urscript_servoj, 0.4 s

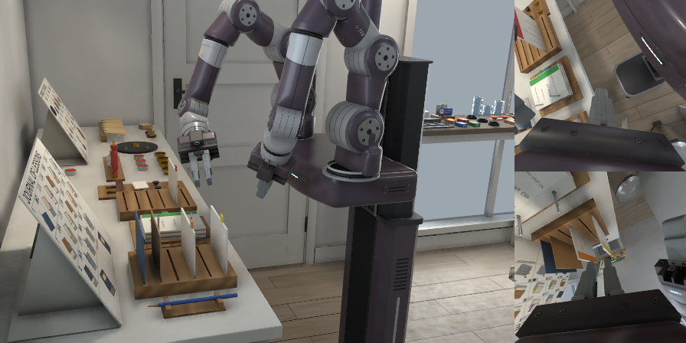R joints -14 15 35 109 -88 -51 39, 381 69 1037, 6 81 -58, -97 19 17, 17. L joints 8 -11 41 137 65 35 -19, 242 97 1006, 3 -52 -85, -77 54 -36, 0. Torso joints 752. Base. Camera 645 1284 1426, -30 -91 -28, -95 30 3
servoj([-0.2430, 0.2559, 0.6081, 1.9001, -1.5396, -0.8861, 0.6791]) # right
rq_move(209) # right
servoj([0.1402, -0.1892, 0.7079, 2.3849, 1.1330, 0.6150, -0.3257]) # left
rq_move(255) # left
set_torso([0.752])
set_base([0.000, 0.000, 0.0000])

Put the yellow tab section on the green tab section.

servoj([-0.3746, 0.2798, 0.5906, 1.8492, -1.6267, -0.7190, 0.6067]) # right
servoj([0.1409, -0.1901, 0.7093, 2.3846, 1.1346, 0.6160, -0.3283]) # left
rq_move(254) # left
set_base([0.000, 0.000, -0.0001])
